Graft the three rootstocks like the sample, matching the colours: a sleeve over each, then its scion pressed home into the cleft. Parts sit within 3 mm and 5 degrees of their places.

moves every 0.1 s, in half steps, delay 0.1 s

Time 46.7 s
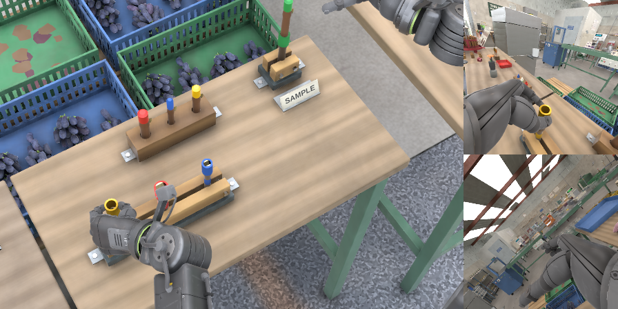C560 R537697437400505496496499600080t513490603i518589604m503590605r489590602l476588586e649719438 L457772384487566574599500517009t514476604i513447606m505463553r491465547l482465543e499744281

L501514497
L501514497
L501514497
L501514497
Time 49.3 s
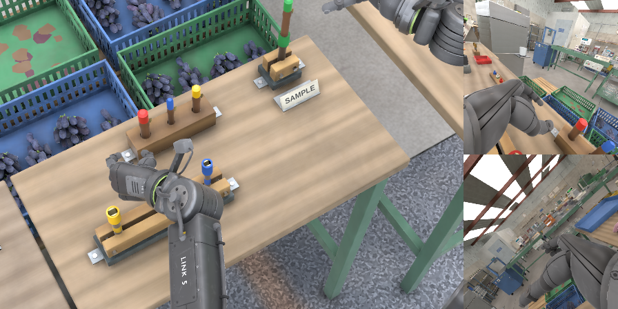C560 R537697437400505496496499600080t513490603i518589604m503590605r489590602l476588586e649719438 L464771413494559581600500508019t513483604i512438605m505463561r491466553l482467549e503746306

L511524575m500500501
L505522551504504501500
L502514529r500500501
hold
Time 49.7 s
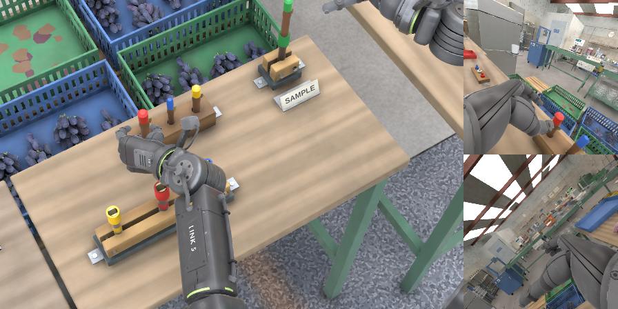C560 R537697438400505496496499600080t513490603i518589604m503590605r489590602l476588586e649719438 L466775425496556583600500505019t513483604i512438605m505463562r491466555l482467550e507746316

L501502502
hold
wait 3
L501498496
hold
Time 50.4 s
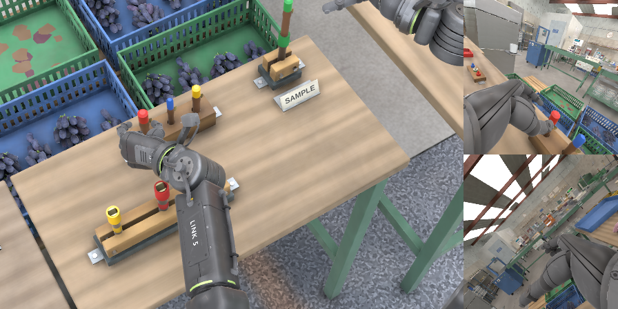C560 R537697437400505496496499600080t513490603i518589604m503590605r489590602l476588586e649719438 L466776426497556583600499504019t513483604i512438605m505463562r492466556l482467550e507746317

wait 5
L501504504
L501508510
L500516523
L499522534501500502500
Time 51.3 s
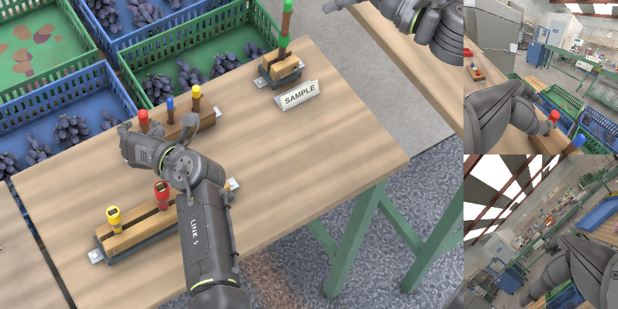C560 R537697437400505496496499600080t513490603i518589604m503590605r489590602l476588586e649719438 L466777428497556583600499504019t513483604i512438605m505463562r492466556l482467550e508745319

L500524536
L500522532
L500514519
hold
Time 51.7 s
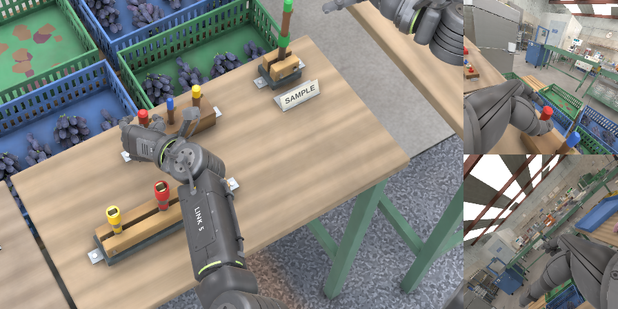C560 R537697438400505496496499600080t513490603i518589604m503590605r489590602l476588586e649719438 L466781433496556583600500504019t513483604i512438605m505463562r492466556l482467550e512744326

hold
hold
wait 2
Lt500495500i500504500
hold
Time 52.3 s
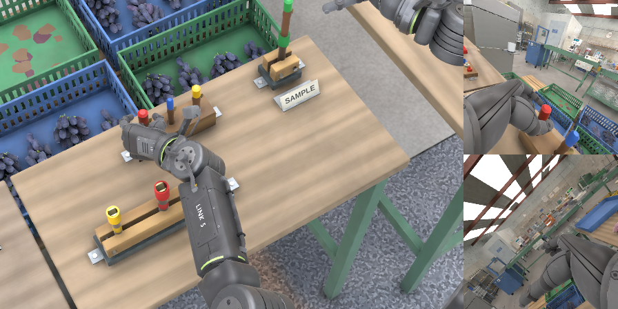C560 R537697438400505496496499600080t513490603i518589604m503590605r489590602l476588586e649719438 L466781434496556583600500504018t513482604i512439605m505463562r492466556l482467550e512744327

hold
Lt500496500i500504500
Lt500496500
Li500504500
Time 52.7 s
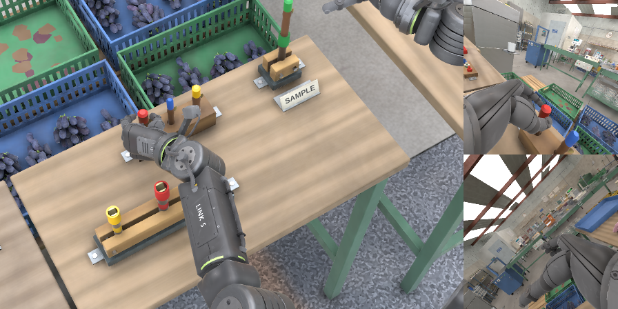C560 R537697438400505496496499600080t513490603i518589604m503590605r489590602l476588586e649719438 L466781434496556583600500504010t513476604i513443605m505463562r492466556l482467550e512744327

Lt499496500i500504500
Lt499496500i500504500
Lt499500500i500501500
Lt501496499i501504499r500500499
L501498497t501492497i501508497m500500498r500500498l500500498
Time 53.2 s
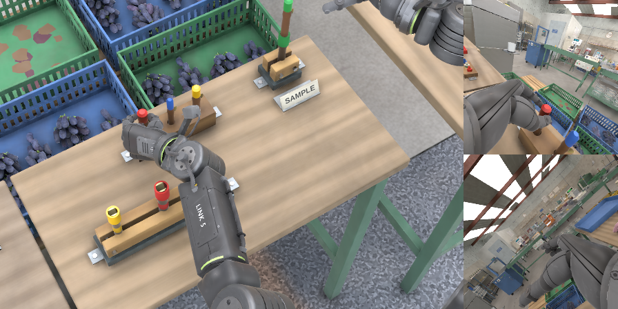C560 R537697437400505496496499600080t513490603i518589604m503590605r489590602l476588586e649719438 L466781434496556583600500504008t512475605i513445605m505463562r492466556l482467550e512744327

Lt502488496i502511496m500500497r500500497l501500498
L501490497
L501478497500498500500t501489497i502510497m500500497r500500498l501500498
L501458497m500500497r500500498
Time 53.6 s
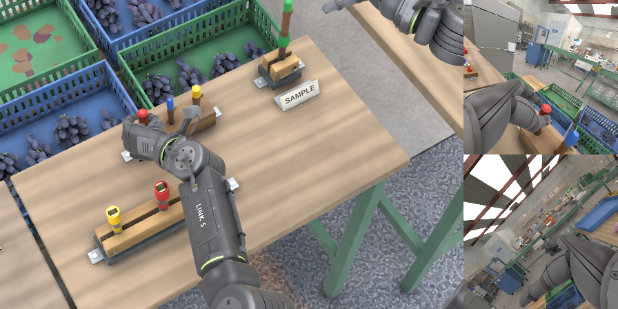C560 R537697438400505496496499600080t513490603i518589604m503590605r489590602l476588586e649719438 L466781434496556583600500504005t513473604i513447605m505463560r492467553l483467548e512744327

L501438497r500500498l500500498
L502420493m500500497r500500498l500500498e471484485
L504408488499500503500e467480478
L510406467498500505500m500500498r500500498l500500498e461486461
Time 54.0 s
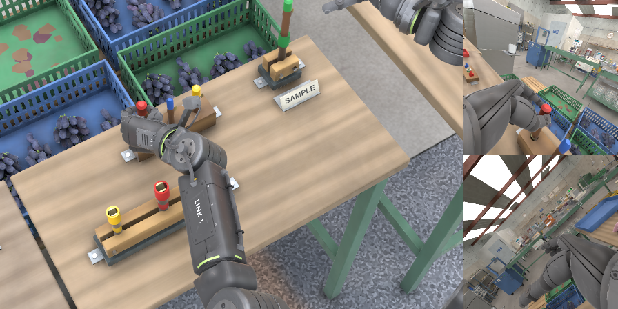C560 R537697438400505496496499600080t513490603i518589604m503590605r489590602l476588586e649719438 L466772433495556583600500506005t513473604i514447605m505463556r492467551l482467546e508742324

L521412440493500509500m500500498r500499498
L531420411489500512500
L540432389486500515500
L543442379486502515500m500499499r500499499l500499499e467506397
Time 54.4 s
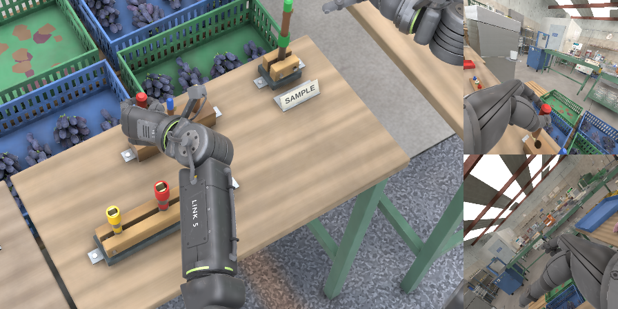C560 R537697438400505495495499600080t513490603i518589604m503590605r489590602l476588586e649719438 L469758425492559581600505506005t513473604i514447605m506463554r492466549l482467544e502742313

L542452382486502515500e470500402
L537460394488502515500e476496413
L532468409489500512500e483496427
L527474425t502489497r500499499l500499500e487496443
